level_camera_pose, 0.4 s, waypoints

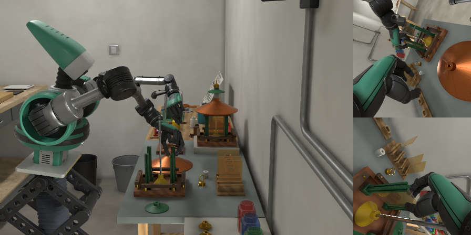R -25 550 1685, 4 87 -49, 100 -5 -1, 18, tips 15 31 125, 24 64 126, 7 64 125, -10 42 60, -22 40 55. L 5 496 1986, 41 89 -22, 25 13 96, 18, tips 15 -24 124, 15 -70 126, 6 -43 74, -10 -40 66, -21 -39 59. Base. Camera 700, 0 23 97, 100 1 0
R494637671504587451600495499018t500500500i500500500m500500500r500500500l500500500 L501624746541589478525513596018t500500500i500500500m500500500r500500500l500500500 B500500500

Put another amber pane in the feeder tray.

R494635671504587451600495499019t500499500i500501500m500501500r500500502l500500503 L501624746541589479525512596018l499500500
